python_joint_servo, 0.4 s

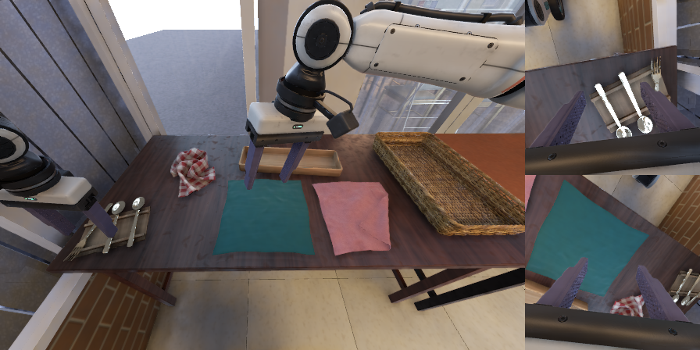R joints 107 25 -88 101 107 -82 54, 423 -12 253, 5 22 -97, -39 90 19, 78. L joints 70 82 -66 118 84 -99 35, 361 419 140, -1 12 -99, 0 99 12, 88. Torso joints 360. Base. Head 0 45. Camera 151 0 532, 71 0 -70, 0 -100 0
right.servo_j([1.867, 0.442, -1.542, 1.769, 1.871, -1.438, 0.945])
right.gripper.move(0.078)
left.servo_j([1.224, 1.433, -1.157, 2.063, 1.472, -1.736, 0.610])
left.gripper.move(0.088)
torso.move(0.360)
base.move(0.000, 0.000, 0.000)
head.move(-0.002, 0.778)

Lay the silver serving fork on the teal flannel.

right.servo_j([1.633, 0.801, -1.544, 2.028, 1.767, -1.184, 0.394])
right.gripper.move(0.031)
left.servo_j([1.175, 1.447, -1.184, 1.901, 1.437, -1.634, 0.443])
left.gripper.move(0.051)
